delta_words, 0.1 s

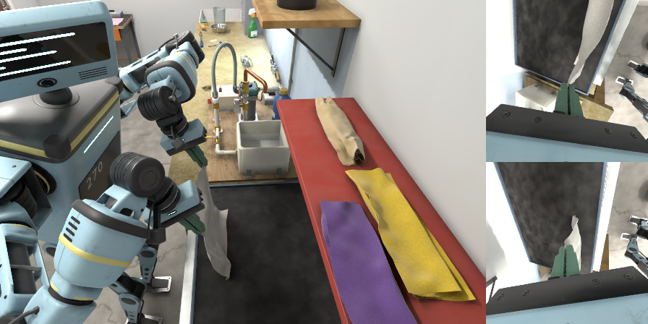R -99 531 368, 40 91 10, -88 41 -23, 2. L -113 528 587, 41 91 3, -91 41 -6, 2. Base. Camera 746, 0 67 74, 100 0 0

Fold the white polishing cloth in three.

R left 11 down 5 near 1 ccw 1 tipleft 1 close 2 L left 12 down 6 near 1 tipaway 0 close 1 B500500500
